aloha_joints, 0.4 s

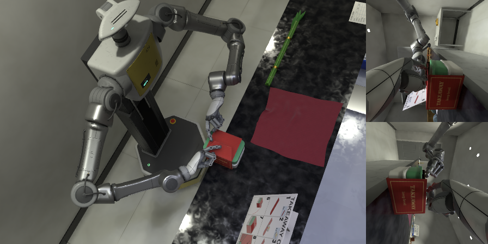R joints 17 76 -47 121 12 13 -9, 567 -232 105, 81 36 -46, -21 92 34, 0, tips 27 85 102, 30 119 131, 5 44 71, -11 41 63. L joints 44 39 -51 116 -131 31 138, 524 -84 103, 71 -41 -58, 30 91 -28, 0, tips 27 -85 102, 31 -119 131, 5 -44 70, -11 -40 63. Torso joints 903. Base. Camera 846 -624 1451, -34 33 -88, 88 45 -17
[0.769, 0.673, -0.898, 2.029, -2.289, 0.545, 2.416, 0.00, 0.027, -0.085, 0.102, 0.031, -0.119, 0.131, 0.005, -0.044, 0.070, -0.011, -0.040, 0.063, 0.290, 1.320, -0.824, 2.106, 0.203, 0.233, -0.154, 0.00, 0.027, 0.085, 0.102, 0.030, 0.119, 0.131, 0.005, 0.044, 0.071, -0.011, 0.041, 0.063, 0.903, 0.000, 0.000, 0.000]

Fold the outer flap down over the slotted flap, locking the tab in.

[0.769, 0.673, -0.897, 2.029, -2.289, 0.546, 2.416, 0.00, 0.027, -0.085, 0.102, 0.031, -0.118, 0.131, 0.006, -0.043, 0.070, -0.011, -0.040, 0.064, 0.484, 1.400, -1.012, 2.085, 0.114, 0.254, -0.129, 0.00, 0.027, 0.085, 0.102, 0.031, 0.119, 0.131, 0.006, 0.044, 0.070, -0.011, 0.041, 0.063, 0.903, 0.000, 0.000, 0.000]
